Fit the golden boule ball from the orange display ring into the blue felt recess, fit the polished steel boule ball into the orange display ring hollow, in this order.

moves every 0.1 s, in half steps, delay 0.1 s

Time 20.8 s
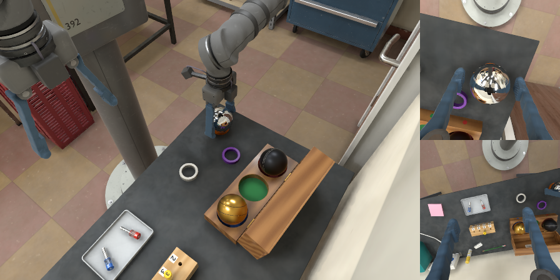C555 R437600329500600500564500577124e362552298 L499675388500600500556500583099e544599458

L500488500
L500466500
L500436500
L500412500
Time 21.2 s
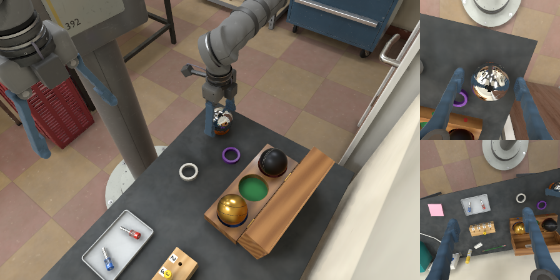C555 R437599329500600500564500577124e362552298 L499672388500600500556500583099e544598457

L500394500501500502524
L500386500
L500388500
L500402500502500499500e504450492
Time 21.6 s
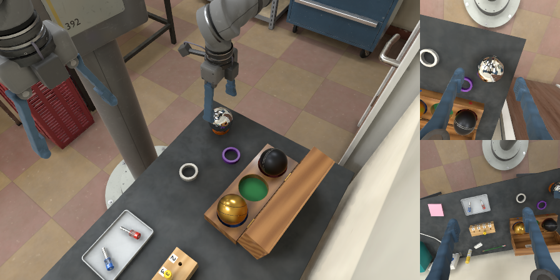C555 R437599329500600500564500577124e362552298 L499654388500600499556501583099e546589457

L500428500
L500458500
hold
hold
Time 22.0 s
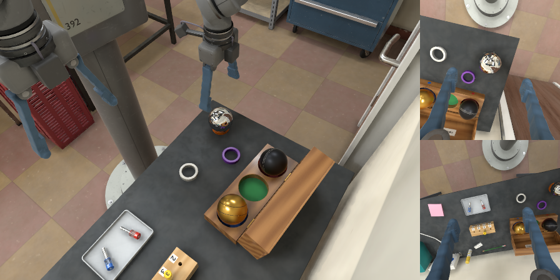C555 R437599329500600500564500577124e362552298 L499643388500600500556500583123e547582457

hold
hold
hold
hold
